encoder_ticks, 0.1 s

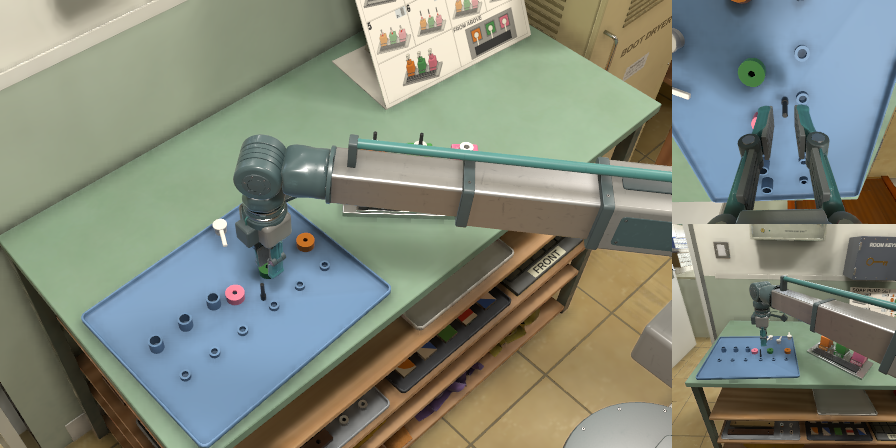R joints -40 91 164 164 0 -91 -49, 653 508 91, 0 0 -100, -100 1 0, 20. Torso joints 612. Base. Camera -8 992 1184, 46 -44 -77, -68 -73 1
1592,3086,164,164,2048,1010,1486,20,612,0,0,2048

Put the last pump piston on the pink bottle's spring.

1581,3076,170,169,2050,1022,1497,20,612,0,0,2048
